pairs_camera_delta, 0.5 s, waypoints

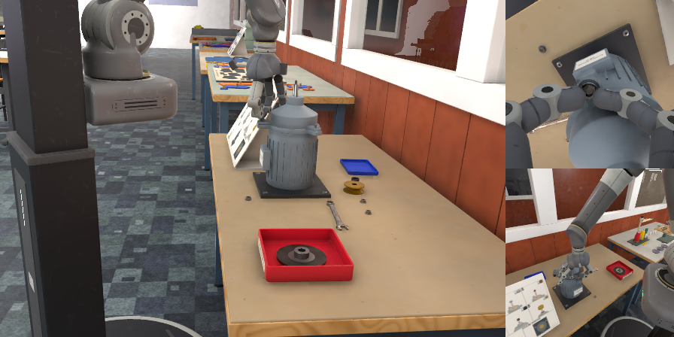R 26 -147 1368, -4 95 30, 38 -27 89, 6, tips 0 -16 158, 30 106 171, 0 13 161, -30 107 170. Base. Camera 488, 4 -95 -31

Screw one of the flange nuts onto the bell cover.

position x=-1 y=+0 z=+0 rotation rx=+2.0 ry=-52.8 rz=-17.0 grip=-6 thumb thumb_x=+0 thumb_y=+3 thumb_z=-2 index index_x=+0 index_y=+13 index_z=-9 middle middle_x=+0 middle_y=-6 middle_z=-3 ring ring_x=+0 ring_y=+12 ring_z=-9
